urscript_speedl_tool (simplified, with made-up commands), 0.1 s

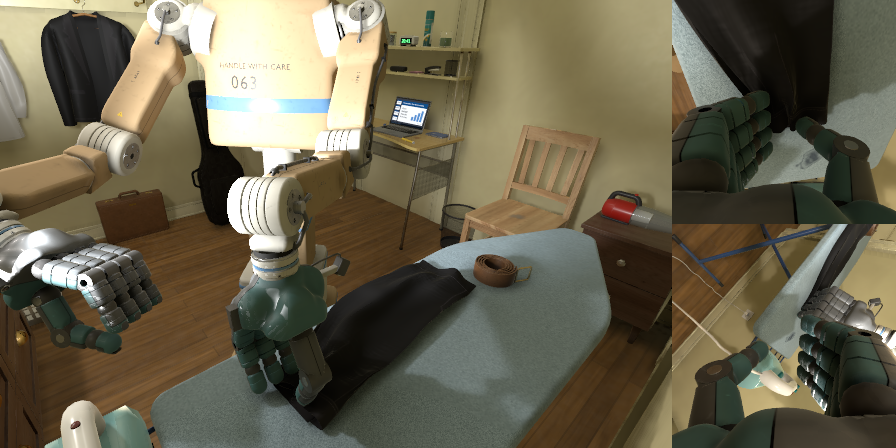R -318 375 411, 79 57 -21, 61 -78 16, 45, tips 0 -37 180, 43 33 183, 14 33 183, -14 33 183, -43 33 183. L -57 443 374, 9 99 -10, 62 -13 -78, 36, tips 0 31 179, 43 -30 183, 14 -30 183, -14 -30 183, -43 -30 183. Camera 1359, 1 45 89, 100 -1 0

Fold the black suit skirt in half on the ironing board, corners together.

right: speedl(in_tool([0.000, 0.000, 0.000, 0.00, 0.00, 0.00]), a=5)
right: rq_move(183)
right: set_thumb([0.000, 0.000, 0.000])
right: set_index([0.000, 0.000, 0.000])
right: set_middle([0.000, 0.000, 0.000])
right: set_ring([0.000, 0.000, 0.000])
right: set_little([0.000, 0.000, 0.000])
left: speedl(in_tool([0.001, -0.004, -0.008, 0.00, 0.00, 0.00]), a=5)
left: rq_move(205)
left: set_thumb([0.000, 0.010, 0.008])
left: set_index([0.000, 0.000, 0.000])
left: set_middle([0.000, 0.000, 0.000])
left: set_ring([0.000, 0.000, 0.000])
left: set_little([0.000, 0.000, 0.000])
